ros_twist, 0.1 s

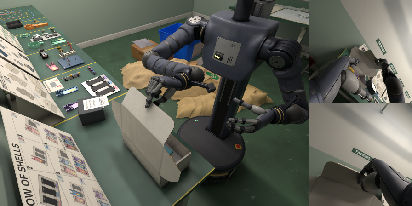R 667 42 270, 86 -1 -51, 50 -20 84, 0, tips 16 45 121, 16 57 124, 7 45 63, -10 42 56, -22 42 51. L 426 220 204, 34 -94 9, -94 -34 4, 96, tips 15 12 123, 21 -106 124, 4 -106 125, -13 -107 122, -28 -104 102. Base. Camera 962 372 670, -52 -54 -66, -71 70 -2

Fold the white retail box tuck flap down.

right_twist: {linear: {x: -0.025, y: 0.002, z: -0.103}, angular: {x: -0.05, y: -0.72, z: -0.03}}
right_gripper: {position: 0.000}
right_thumb: {thumb_x: 0.000, thumb_y: 0.000, thumb_z: 0.000}
right_index: {index_x: 0.007, index_y: -0.010, index_z: -0.007}
right_middle: {middle_x: 0.000, middle_y: 0.000, middle_z: 0.000}
right_ring: {ring_x: -0.001, ring_y: 0.010, ring_z: -0.010}
right_little: {little_x: 0.000, little_y: 0.000, little_z: 0.000}
left_twist: {linear: {x: 0.000, y: 0.000, z: 0.000}, angular: {x: 0.00, y: 0.00, z: 0.00}}
left_gripper: {position: 0.096}
left_thumb: {thumb_x: 0.000, thumb_y: 0.000, thumb_z: 0.000}
left_index: {index_x: 0.000, index_y: 0.000, index_z: 0.000}
left_middle: {middle_x: 0.000, middle_y: 0.000, middle_z: 0.000}
left_ring: {ring_x: 0.000, ring_y: 0.000, ring_z: 0.000}
left_little: {little_x: 0.000, little_y: 0.000, little_z: 0.000}
cmd_vel: {linear: {x: 0.000, y: 0.000}, angular: {z: 0.00}}
